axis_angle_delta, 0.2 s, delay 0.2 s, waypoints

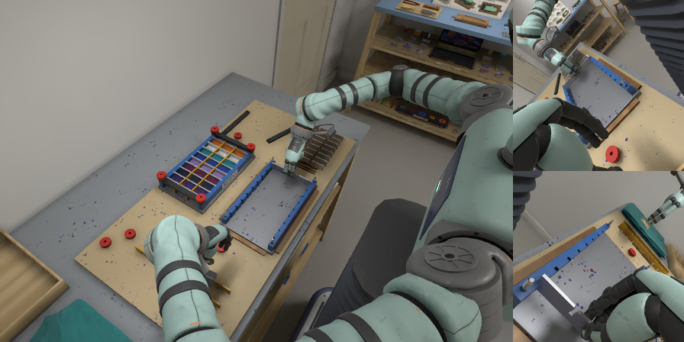R 434 -109 64, 0 -2 -100, -1 100 -2, 0, tips 12 33 104, 19 45 105, 5 45 105. L 433 262 125, 0 0 -100, 0 100 0, 32, tips 13 -18 104, 20 -62 105, 6 -62 105. Base. Camera 195 530 784, 34 -59 -73, -84 -54 5

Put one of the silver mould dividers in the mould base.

right position: 0.2 0.1 -1.4; gripper: 0.0; thumb: 0.1 1.0 -0.3; index: -0.1 -0.6 -0.2; middle: -0.1 -0.6 -0.3
left position: 0.0 0.0 0.0; gripper: 3.1; thumb: 0.0 -0.1 0.0; index: 0.0 -0.1 0.0; middle: 0.0 0.0 0.0
base: 0.0 0.0 0.0
